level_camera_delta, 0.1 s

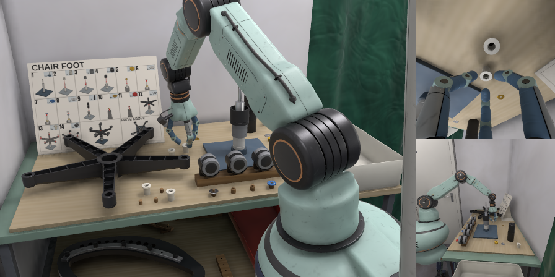R -78 526 1188, 9 99 11, -34 -7 94, 36, tips 0 -26 147, 23 13 146, -22 13 147. Base. Camera 581, -1 40 92, 100 2 0

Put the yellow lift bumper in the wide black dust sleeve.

R524489511499505501496t500502500i497498499m503499499 B500500500
